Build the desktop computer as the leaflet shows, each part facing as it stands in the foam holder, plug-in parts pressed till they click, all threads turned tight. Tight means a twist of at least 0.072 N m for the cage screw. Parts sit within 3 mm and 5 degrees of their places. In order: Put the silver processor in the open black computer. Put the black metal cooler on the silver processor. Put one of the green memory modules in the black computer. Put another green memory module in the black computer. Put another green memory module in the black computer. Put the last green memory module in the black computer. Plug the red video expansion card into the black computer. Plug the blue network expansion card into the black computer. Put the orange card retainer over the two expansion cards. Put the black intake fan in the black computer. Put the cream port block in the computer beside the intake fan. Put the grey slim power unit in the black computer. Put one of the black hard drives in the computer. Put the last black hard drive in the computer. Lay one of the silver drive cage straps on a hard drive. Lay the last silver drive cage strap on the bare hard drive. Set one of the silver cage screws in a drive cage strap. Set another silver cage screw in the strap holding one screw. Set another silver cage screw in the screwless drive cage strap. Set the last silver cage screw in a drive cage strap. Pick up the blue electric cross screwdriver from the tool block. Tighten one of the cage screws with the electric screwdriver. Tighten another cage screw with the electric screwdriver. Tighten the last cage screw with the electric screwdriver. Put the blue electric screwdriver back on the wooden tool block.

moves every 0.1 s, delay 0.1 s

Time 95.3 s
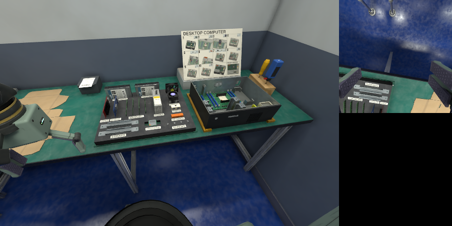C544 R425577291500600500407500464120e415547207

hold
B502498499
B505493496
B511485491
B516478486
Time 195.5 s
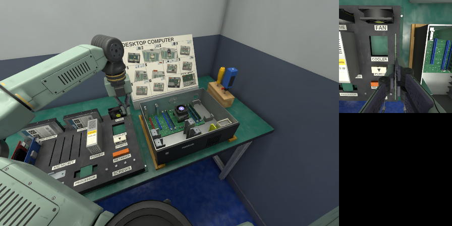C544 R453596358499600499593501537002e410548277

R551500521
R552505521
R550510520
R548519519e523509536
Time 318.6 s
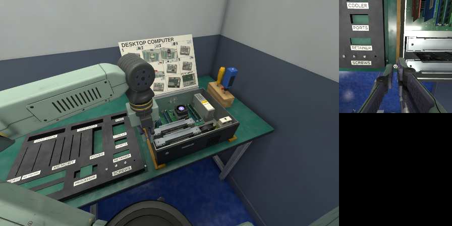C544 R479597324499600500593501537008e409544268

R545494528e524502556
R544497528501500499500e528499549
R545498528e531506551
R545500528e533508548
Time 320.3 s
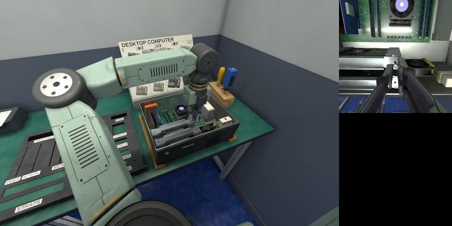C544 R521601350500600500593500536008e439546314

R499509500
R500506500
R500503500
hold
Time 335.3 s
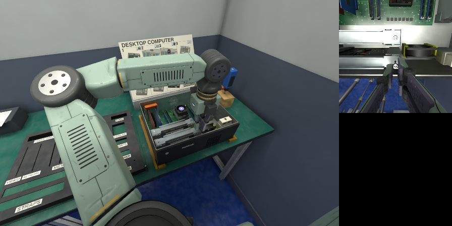C544 R526601338499600500593501536008e439545314

R500509500
R500506500
R500503500
hold
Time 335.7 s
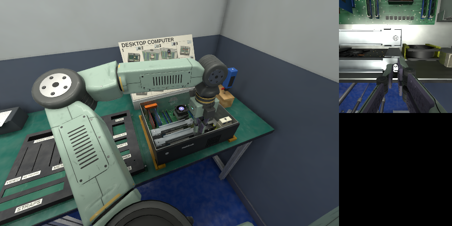C544 R526604338500600500593500536008e439546314

hold
R500502500500500500510
R500502500500500500506
hold
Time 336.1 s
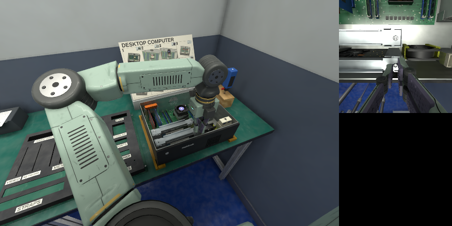C544 R526604338500600500593499536012e439546314

hold
hold
R500501500
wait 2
R500494500
R498487499
R491479497
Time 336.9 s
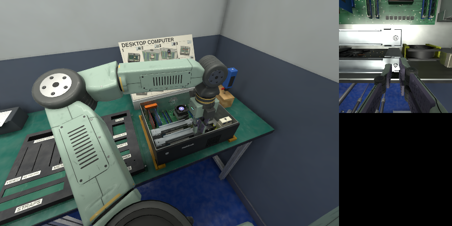C544 R526604338500600500593500536014e439546314

R482475493500500500504
R467480488
R455489483e464506467
R449498481e460514462
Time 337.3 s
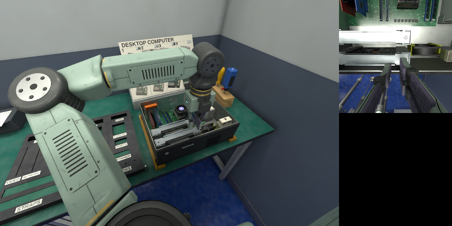C544 R518595335500600500593499536018e432543307

R447502480e461517458
R447506479e463519454
R448508479e466522452
R447510480e471514444
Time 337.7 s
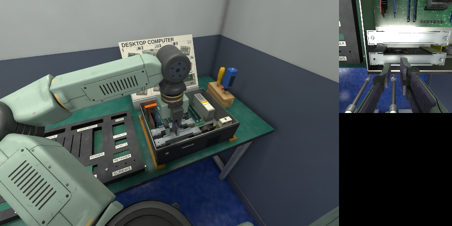C544 R496595327501600501593499536018e415550289

R447510480e476508437
R448511479e483502433
R448512480e488505434
R450514481e493510440
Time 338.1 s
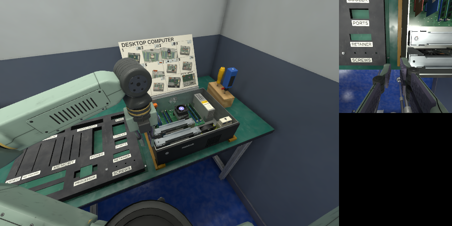C544 R474599318501600500593499536018e404555262

R450516481e499506440
R451518481e502509443
R453521481
R458526484
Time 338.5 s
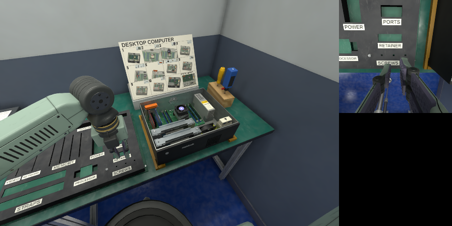C544 R452606310501600500593499536018e402559236

R466528487
R479524492
R491517497
R498509500
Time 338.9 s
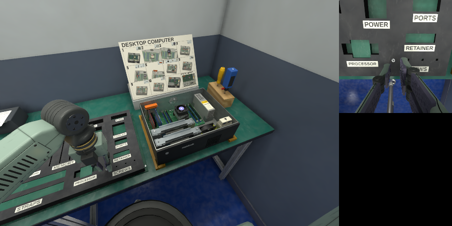C544 R438617304501600500593499536018e404569222

hold
R500500500500499501500
hold
hold
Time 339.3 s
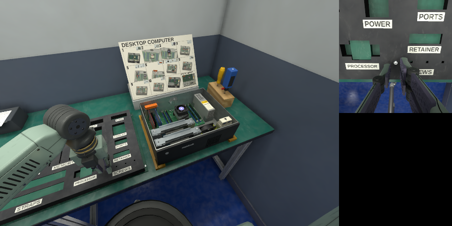C544 R437619304500600500593500537018e404570221

R500502500
R500504501
R501507501500501500500
R501509501
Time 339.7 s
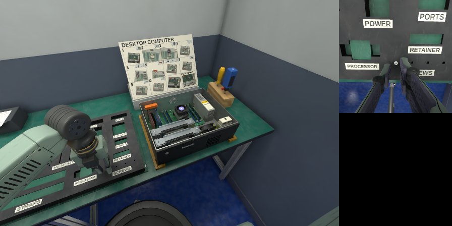C544 R437620304500600500593500537018e404570221

R500508500
R500505500
hold
hold
